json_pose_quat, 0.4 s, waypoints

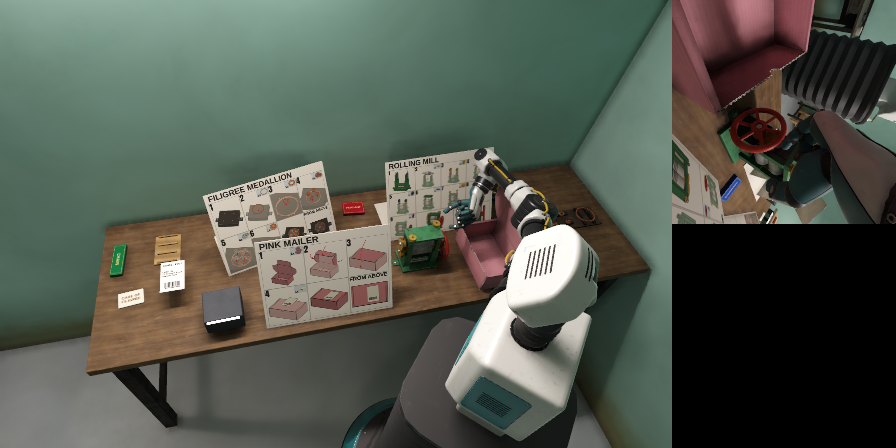R 281 -581 157, 68 50 -54, -70 67 -26, 27, tips 15 18 124, 15 76 125, 6 44 74, -10 40 64, -21 39 59. Base. Camera 113 482 1319, 32 -55 -77, -84 -54 3
{"arm": {"position": [0.281, -0.581, 0.157], "rotation": [0.473, -0.399, 0.782, 0.077], "gripper": 0.027, "thumb": [0.015, 0.018, 0.124], "index": [0.015, 0.076, 0.125], "middle": [0.006, 0.044, 0.074], "ring": [-0.010, 0.040, 0.064], "little": [-0.021, 0.039, 0.059]}, "base": [0.000, 0.000, 0.000]}

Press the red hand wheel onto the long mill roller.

{"arm": {"position": [0.291, -0.590, 0.178], "rotation": [0.472, -0.398, 0.783, 0.078], "thumb": [0.015, 0.017, 0.124], "middle": [0.006, 0.043, 0.074], "ring": [-0.010, 0.040, 0.066]}, "base": [0.000, 0.000, 0.001]}
